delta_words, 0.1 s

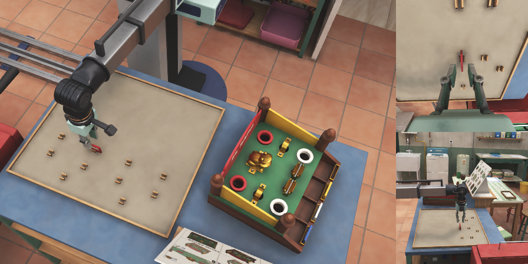R -285 1068 590, 0 100 0, -37 0 -93, 26. Base. Camera 1147, 3 86 50, 100 -4 0

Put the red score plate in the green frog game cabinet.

R down 9 B500500500
